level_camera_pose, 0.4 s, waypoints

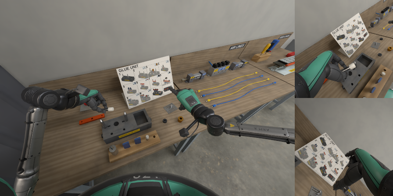R 143 401 367, -13 71 70, -45 -67 59, 71, tips 15 -12 123, 15 105 124, 6 43 75, -10 40 66, -21 39 60. L -192 383 288, 34 94 -3, -2 -2 -100, 1, tips 15 -35 124, 16 -58 126, 6 -44 66, -10 -42 59, -21 -41 53. Base. Head -2 47. Camera 656, 0 74 68, 100 0 0
R536600342487571570455433559071t500500500i500500500m500500500r500500500l500500500 L452596322534594497498498400001t500500500i500500500m500500500r500500500l500500500 B500500500 E500500

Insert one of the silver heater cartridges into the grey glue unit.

Rm500500499 L469593338547588496495498400000t501490497i502511496m500500498r500499498l500499498
